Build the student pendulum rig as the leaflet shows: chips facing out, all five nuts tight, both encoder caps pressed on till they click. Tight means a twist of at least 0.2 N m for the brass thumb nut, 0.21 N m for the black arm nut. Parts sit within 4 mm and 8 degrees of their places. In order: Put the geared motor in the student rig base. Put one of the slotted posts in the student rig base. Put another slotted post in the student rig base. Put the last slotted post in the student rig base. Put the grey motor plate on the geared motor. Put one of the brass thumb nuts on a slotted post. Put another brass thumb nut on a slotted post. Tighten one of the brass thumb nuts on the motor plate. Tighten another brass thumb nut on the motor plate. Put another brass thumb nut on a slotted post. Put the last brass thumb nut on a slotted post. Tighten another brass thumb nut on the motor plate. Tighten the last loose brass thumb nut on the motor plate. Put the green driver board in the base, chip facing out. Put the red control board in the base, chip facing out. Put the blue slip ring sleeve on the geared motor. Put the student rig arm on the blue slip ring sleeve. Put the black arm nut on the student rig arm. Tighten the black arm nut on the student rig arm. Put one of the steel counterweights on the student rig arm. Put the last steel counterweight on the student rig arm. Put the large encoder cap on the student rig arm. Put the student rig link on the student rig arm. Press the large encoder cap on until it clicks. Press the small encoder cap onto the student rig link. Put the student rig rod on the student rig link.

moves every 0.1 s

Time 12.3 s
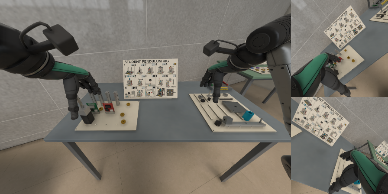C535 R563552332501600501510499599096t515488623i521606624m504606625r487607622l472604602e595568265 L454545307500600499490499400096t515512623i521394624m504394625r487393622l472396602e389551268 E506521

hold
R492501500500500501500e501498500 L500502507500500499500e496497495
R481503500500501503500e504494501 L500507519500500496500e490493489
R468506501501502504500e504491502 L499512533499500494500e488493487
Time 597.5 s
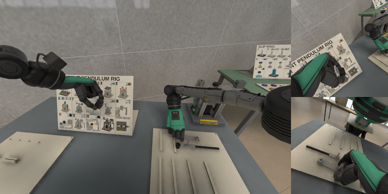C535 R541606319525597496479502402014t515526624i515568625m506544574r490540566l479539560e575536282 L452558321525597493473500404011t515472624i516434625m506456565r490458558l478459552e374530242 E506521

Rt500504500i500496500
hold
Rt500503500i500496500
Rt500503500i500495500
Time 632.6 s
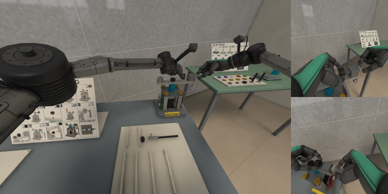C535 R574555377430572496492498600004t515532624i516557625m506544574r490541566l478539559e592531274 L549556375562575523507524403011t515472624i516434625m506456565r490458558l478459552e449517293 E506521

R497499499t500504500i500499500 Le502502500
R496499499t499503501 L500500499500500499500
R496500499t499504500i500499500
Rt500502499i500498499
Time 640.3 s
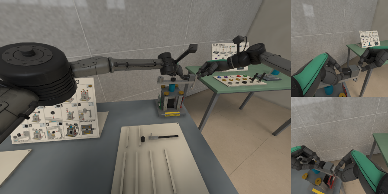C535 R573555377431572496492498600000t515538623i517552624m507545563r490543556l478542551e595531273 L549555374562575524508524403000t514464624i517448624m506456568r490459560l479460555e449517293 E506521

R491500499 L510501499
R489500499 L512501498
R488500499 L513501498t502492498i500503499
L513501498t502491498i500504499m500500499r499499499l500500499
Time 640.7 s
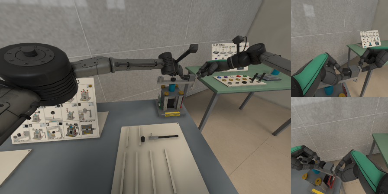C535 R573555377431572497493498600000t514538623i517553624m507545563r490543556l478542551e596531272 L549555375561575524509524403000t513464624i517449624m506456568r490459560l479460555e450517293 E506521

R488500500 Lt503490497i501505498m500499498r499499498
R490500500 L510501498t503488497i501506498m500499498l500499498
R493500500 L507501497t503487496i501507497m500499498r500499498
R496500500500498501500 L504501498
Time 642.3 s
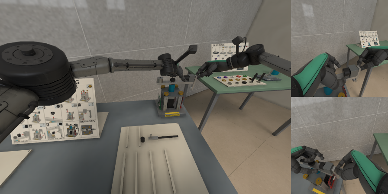C535 R573555377430572496492498600000t514542623i517554624m506544573r490541565l479539559e594531273 L549556374562575523508524403023t515480624i515427625m507456574r490460566l479461559e449517293 E506521

Rt501504499i500496499m500500497r500500497l501500497 L500499500
Rt501503499i500497499m500500497r500500497l500500497 L504499500
Rt501500501i500499501m500500503r500500503l500500503 L508499500
Ri500498501 L510500500
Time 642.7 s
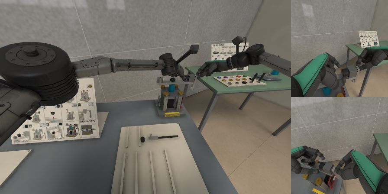C535 R573555377430572496492498600000t514542624i516554625m506544570r491540562l479539556e595531273 L551556374562575523508524403023t515480624i515427625m507456574r490460566l479461559e451517293 E506521

Rt501500500i500501500 L509500500
Rt502507498i501494498m501500500r499500500l500501500
Rm500500497r500500497l500500497
hold
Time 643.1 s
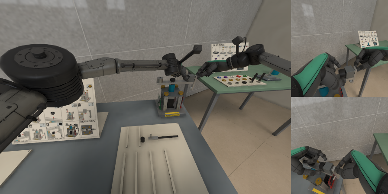C535 R573555377430572496492498600000t514543624i516554626m507544573r490540565l479539558e594531273 L553556374562575523508524403023t515480624i515427625m507456574r490460566l479461559e453518293 E506521

Rm500500497r500500497l500500497 Lt500498500i500502500
Rm500500497r500500497l501501498 Lt500495500i500504500
Rm500500497l501501498 Li500504500
Ri501494498m500500497r500501498l500501498 Lt500496500i500504500
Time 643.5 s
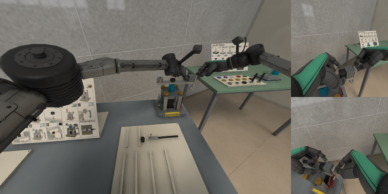C535 R573555377430572496492498600000t514543624i516554626m506544568r490540561l479540555e594531273 L553556374562575523508524403017t515476624i515430625m507456574r490460566l479461559e453518293 E506521

Lt500497500i500504500
Rt502507498m500501498r500501498 Lt500497500i500504500
Ri501493498l500500499 Lt500496500i500504500
Rr499501498 Lt500501500i500504500
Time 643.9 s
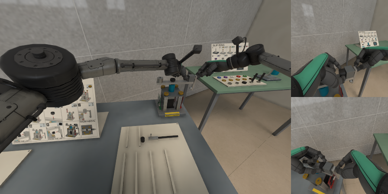C535 R573555377430572496492498600000t514543624i516554626m506545566r490541559l478541553e594531273 L553556374562575523508524403013t515474624i515434625m507456574r490460566l479461559e453518293 E506521

Ri501493497m500500499 Lt500498499i500502499
Lt501493498i501506498m500500498r500500498l500499499
Ri501493497 Lt501486497i501510497m500500497r500500497l500500497
Li502511497m500500497l501500497
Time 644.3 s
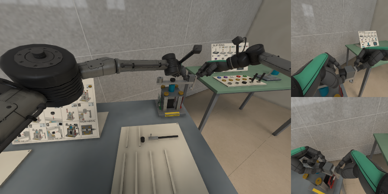C535 R573555377430572496492498600000t514543624i516554625m506545565r490542558l478541553e594531273 L553556374562575523508524403011t515473624i515436625m507456573r490460565l479461558e453518293 E506521

Lm500500497r500500497l501499497
Lm500500497r500500497l501499497
Li501511497m500500497r500500497
Rr500500501 Lm500500497r500500497l500500498
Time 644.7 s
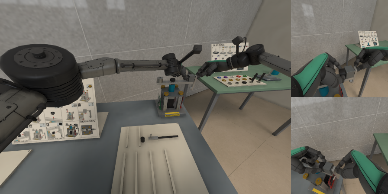C535 R573555377430572496492498600000t514543624i516554625m506545565r490542558l478541553e594531273 L553556374562575523508524403011t515472624i516436625m507456569r490460561l479460554e453518293 E506521

Rm500500501 L498500500
L497500500m500500497r500499497l500500498
L496499500
Rl501500501 Lm500500497l500499499
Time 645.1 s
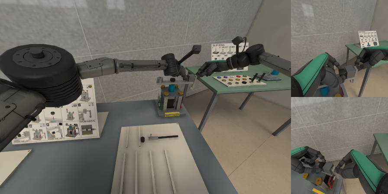C535 R573555377430572496492498600000t514543624i516554625m506545566r490542559l478541553e594531273 L552556374562575523508524403011t515472624i515436625m507456565r490459558l479460552e452518293 E506521

hold
Lm500499498r500499499l500499499
hold
Rm500499501
Rr500500501 L502500499r499499499l500499500
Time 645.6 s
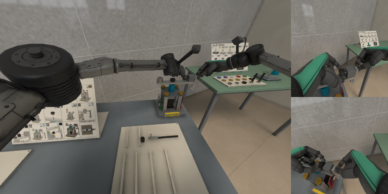C535 R573555377430572496492498600000t514543624i516554625m506544567r490542559l479541554e594531273 L552556374562575523508524403011t515472624i515436625m507455563r490458557l478459551e452518293 E506521

L503500500t501491498i501508498
Lt500497499i500503499r500499500l501500500
L501499500t500501500i500499500r501501500l500501500
Lt500501500i500499500
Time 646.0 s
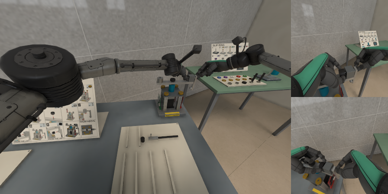C535 R573555377430572496492498600000t514543624i516554625m506544567r490542560l479541554e594531273 L553556374562575523508524403014t515474624i515434625m507455563r491458556l478459551e453518293 E506521

Lt500502500i500498500
Rl500500501 Lt500502500i500498500
Lt500505500i500495500m500501502r500500502l501500501
Li500495500m500501506r500502503l501502503
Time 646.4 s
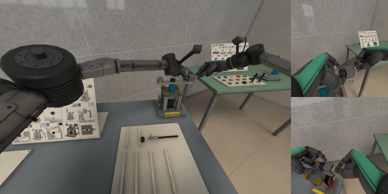C535 R573555377430572496492498600000t514543624i516554625m506544567r490542560l478541555e594531273 L553556374562575523508524403019t515477624i515431625m507456564r491459557l478459552e453518293 E506521

Li500496500m500502507r499501506l501502505
Lm499501507r499501504
Lm499500505r500501503
L496500499m500499504r500500502l500500502
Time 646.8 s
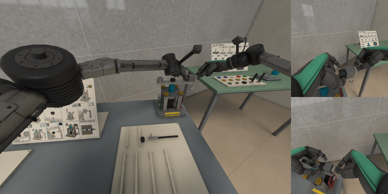C535 R573555377430572496492498600000t514543624i516554625m506544567r490542560l478541555e594531273 L553556374562575523508524403022t515479624i515428625m506457572r490461562l479461556e453518293 E506521

Rm500500501 L493500499r500500502
L491499499r500500502l500500502
L492499499r500500502l500500502
L492500499
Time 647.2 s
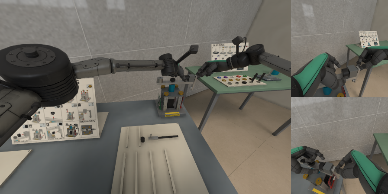C535 R573555377430572496492498600000t514543624i516554625m506544568r490542560l478541555e594531273 L550556374562575523508524403022t515479624i515428625m507456574r490461565l479461559e450518293 E506521

L493500499r500499501
L495499499
L498499499
hold
Lt500497500i500502500
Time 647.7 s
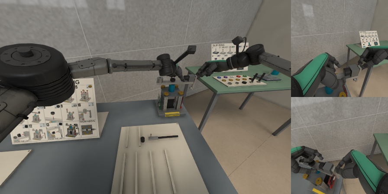C535 R573555377430572496492498600000t514543624i516554625m506544568r490542560l478541555e594531273 L548556374562575523508524403022t515479624i515428625m507456574r490460566l478461559e448517293 E506521

Lt500495500i500504500
hold
Lt500496500i500504500
Lt500496500i500504500
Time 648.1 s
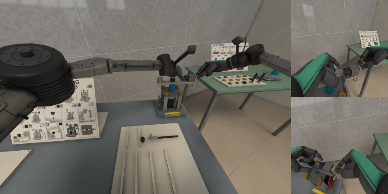C535 R573555377430572496492498600000t514543624i516554625m506544568r490542560l478541555e594531273 L548556374562575523508524403014t515474624i515432625m507456574r490460566l478461559e448517293 E506521

Li500504500
Lt500496500i500504500
Lt500496500i500504500
Lt500496500i500504500
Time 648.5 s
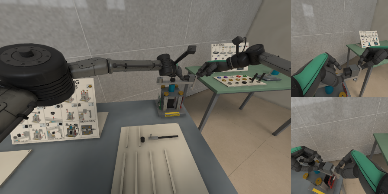C535 R573555377430572496492498600000t514543624i516554625m506544568r490542560l478541555e594531273 L548556374562575523508524403007t515469624i515437625m507456574r490460566l478461559e448517293 E506521

Lt500496500i500504500
Lt500496500i500504500
Lt500496500i501504500
Lt500498500
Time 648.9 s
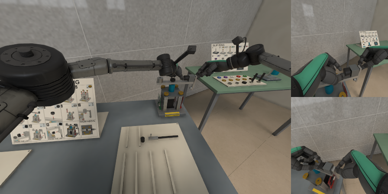C535 R573555377430572496492498600000t514543624i516554625m506544568r490542560l478541555e594531273 L548556374562575523508524403000t515464624i516442625m507456574r490460566l478461559e448517293 E506521

Lt500496499i501504499m500500499
Lt500499500i500501500m499500500
Lt500498499i500502499
Lt500494498i500506498m500500498r500500498l501500499
Lt499500500i499500500m500500501r499500500l501500500
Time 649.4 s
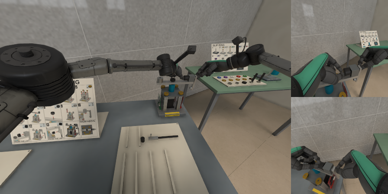C535 R573555377430572496492498600000t514543624i516554625m506544568r490542560l478541555e594531273 L548556374562575523508524403000t515460623i517447624m506456573r490460565l479461559e448517293 E506521

Lt500497499i500503499m500500499r500500499
Lt501493498i501506498m500500497r500500497l500500498
Lt501491497i501509497
Li501507497m500500497r500500497l501500497
Lt499504502i499496502m500500504r500500503l500500503
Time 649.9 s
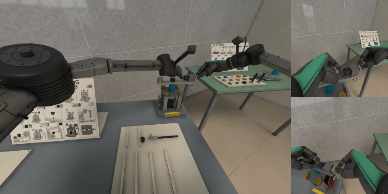C535 R573555377430572496492498600000t514543624i516554625m506544568r490542560l478541555e594531273 L548556374562575523508524403000t515459623i517448624m506456570r490460562l479461556e448517293 E506521

L502500500t500500501i500499500m500500504l500500503
L504500500t501494498i501505498m500500501r500499501l500499500
L505499500t500502501i500498501m500500501r500500501l500500501
L504499499t500503501
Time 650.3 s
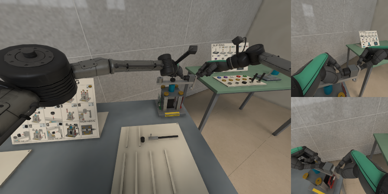C535 R573555377430572496492498600000t514543624i516554625m506544568r490542560l478541555e594531273 L549556374562575523508524403000t515459623i517447624m506456573r490460564l479461558e449518293 E506521

L503499499
Lt501503500
L502500499
Li500499500
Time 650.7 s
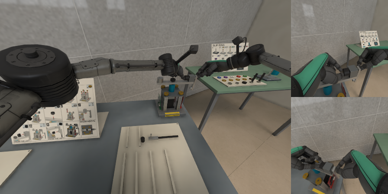C535 R573555377431572496492498600000t513543624i516554625m506544568r490542560l478541555e595531273 L550556374562575524508524403000t514462624i516444626m506456574r490460566l479461560e450518293 E506521

Lt502502501i499499500
R498499500 Lt502502501
R495499500 L503500499i499498500
R493499499t502507498 L505500499t503502501
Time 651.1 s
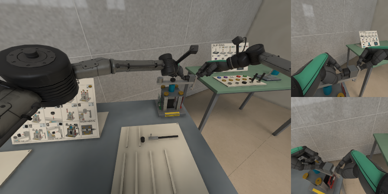C535 R573555377431572496492498600000t513544624i516554625m506544568r490542560l478541555e595531273 L550556374562575524508524403000t513462624i516444625m506456574r490460566l479461560e450518293 E506521

R491500499 L508500498
R489500500 L510501498t505502501
R488501500t505507498 L511501498
R488501500t508507498i501491497 L510501498t506502501
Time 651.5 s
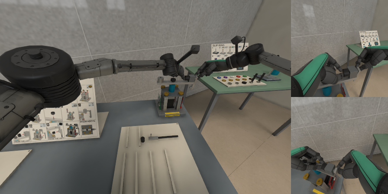C535 R572554377431572497493497600000t506545623i516554625m506544568r490542560l478541555e596530272 L551556375562575524508524403000t512463624i516445625m506456574r490460566l479461560e452518293 E506521

Rt510508498i502490497m500500499r500500499l500500499 L510501497t507502501
R492502501t511509498i502489497m500501498r500500498 L508501497t508501501i499497501
R496502500t511510498i502488496m500500497l500501498 L504501497e501496499
R499502500t511511497i502488495m500500497r500501498 L501501497t509501501e497497499
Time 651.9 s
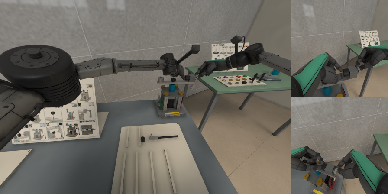C535 R572554377431572496492498600000t505546622i517552625m506544566r490542559l478541553e596530272 L551555374562575524508524403000t512463625i516445625m506456574r490460566l479461560e451517293 E506521

R502502500 L497501498i499496501e495499500
R502501500t510510497m500501498r500501498l501500498 L496500499t508501500i500500501
R502501498 L497500499i500501500
Rm500500498 L499499499t504506499i500497499
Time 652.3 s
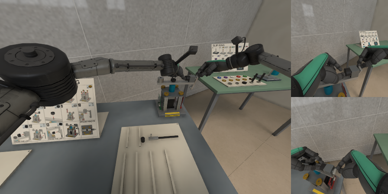C535 R572555377430572496492498600000t508548622i517550624m506545564r490543556l478541551e595531273 L549556374562575523508524403000t519464625i516442626m506456574r490460566l479461560e450517293 E506521

Lt501513499i499491499
L500499499t500520499i499485500
R501500499 Lt499519499
Rl500501500 Lt496507500
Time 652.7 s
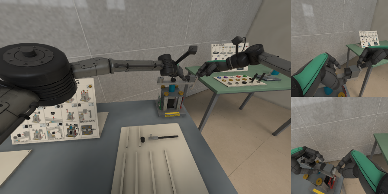C535 R572555377430572496492498600000t508548622i518550624m506545563r490543556l478541551e595531273 L549556374562575523508524403023t520482624i515430626m506456574r490460566l479461560e449517293 E506521

Lt496498501
hold
hold
L502499499t499498500
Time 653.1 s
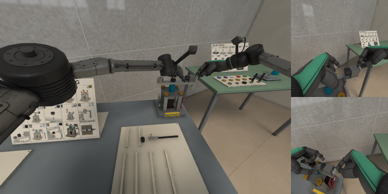C535 R572555377430572496492498600000t508548622i518550624m506545563r490543556l478542551e595531273 L549556374562575523508524403023t516480625i515428626m506456574r490460566l479461560e449517293 E506521

L506499499
L510499499
L510500500
L508500500
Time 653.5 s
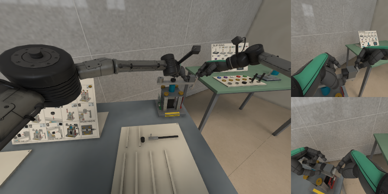C535 R572555377430572496492498600000t508548622i518550624m506545563r490543556l478542551e595531273 L552556374562575523508524403022t515479625i515428626m506456574r490460566l479461560e452518293 E506521

hold
hold
hold
L500499499t500495500i500506500
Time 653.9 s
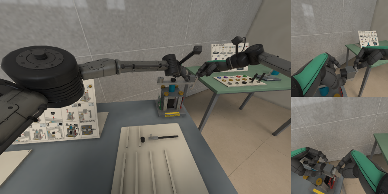C535 R572555377430572496492498600000t508548622i518550624m506545563r490543556l478542551e595531273 L553556374562575523508524403022t515479625i515428626m506456574r490460566l479461560e453518293 E506521

hold
Lt500495500i500507500
Lt500498500i500507500
Lt500501500i501507500
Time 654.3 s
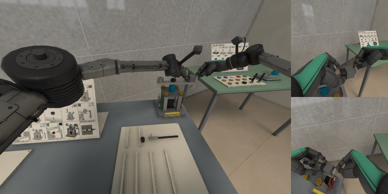C535 R572555377430572496492498600000t508548622i518550624m506545563r490543556l478542551e595531273 L553556374562575523508524403014t515476625i515435626m506456574r490460566l479461560e453518293 E506521

Lt500497499i500504499
Lt501491498i501507497m500500499r500500499l500500499
Lt501485497i502511496m500500497r500500497l501500497
Lt501485496i502513496
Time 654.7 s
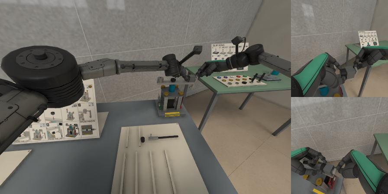C535 R572555377430572496492498600000t508548622i518550624m506545563r490543556l478542551e595531273 L553556374562575523508524403013t515474624i516437625m506456572r490460564l479461558e453518293 E506521

Lm500500497r500500497l501499497
Lm500500497r500500497l501500497
L498499500t501487497m500500497r500500497l500500498
L497499500m500500497r500500497l500500498
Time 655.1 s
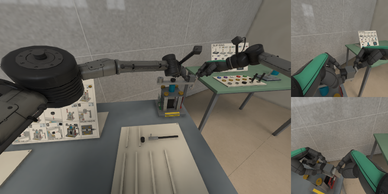C535 R572555377430572496492498600000t508548622i518550624m506545563r490543556l478542551e595531273 L553556374562575523508524403012t515474624i515437625m506456569r491460560l479461555e453518293 E506521

L496499499
L497499499m500500497r500499498l500499498
Rt508506499i501494498
Rt508503500i500497499m500499501r500499501l501499501 Lm500500497r499499498l500499498
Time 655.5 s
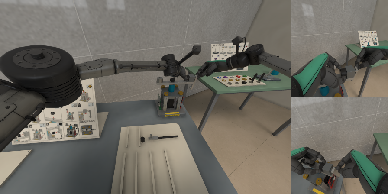C535 R573555377430572496492498600000t508548623i518550624m506545563r490543556l478542551e595531273 L552556374562575523508524403012t516474624i515437625m506456566r491459558l479460553e452518293 E506521

Rt508504499i500496498m500499502r500499502l501499502
Rt507506498i500494497
Rt508507497i501493497m500500501 Lm500499498r500498499l500499499
Rt508509497i501492497r500500499e500506501
Rt508509497i501491497m500500499r500501499l500500499e500510502
